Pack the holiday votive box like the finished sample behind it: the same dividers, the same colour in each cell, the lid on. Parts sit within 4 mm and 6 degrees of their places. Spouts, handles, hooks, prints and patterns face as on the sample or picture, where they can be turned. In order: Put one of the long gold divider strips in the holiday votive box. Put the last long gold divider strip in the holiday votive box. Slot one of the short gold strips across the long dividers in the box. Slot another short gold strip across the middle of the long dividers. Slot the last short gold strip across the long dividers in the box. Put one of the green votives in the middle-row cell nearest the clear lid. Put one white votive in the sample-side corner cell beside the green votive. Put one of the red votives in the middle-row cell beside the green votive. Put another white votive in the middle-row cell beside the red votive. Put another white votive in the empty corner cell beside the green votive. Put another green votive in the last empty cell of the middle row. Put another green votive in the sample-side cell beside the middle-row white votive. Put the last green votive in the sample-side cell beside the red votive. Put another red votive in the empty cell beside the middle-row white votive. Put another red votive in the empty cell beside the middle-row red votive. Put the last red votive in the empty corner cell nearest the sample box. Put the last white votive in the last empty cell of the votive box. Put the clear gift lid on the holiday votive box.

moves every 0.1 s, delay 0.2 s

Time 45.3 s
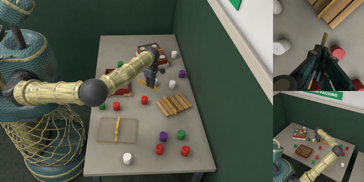C545 R520753511501600499447500415003e455671412

R452498530500483501500e501494509
R452497530500483501500e502494511
R452498530500482501500e503495514
R453500530500482501500e504496516
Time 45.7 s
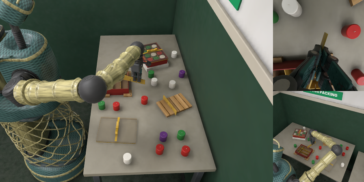C545 R502752522501600500468500405003e455668414

R455502528500484501500e505497517
R465507522500487501500e506500515
R477513515500492501500e506504511
R489513507500496501500
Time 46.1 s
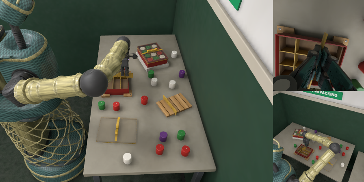C545 R479751536501600500496500400002e456665420

R496510502
hold
R500501501
hold
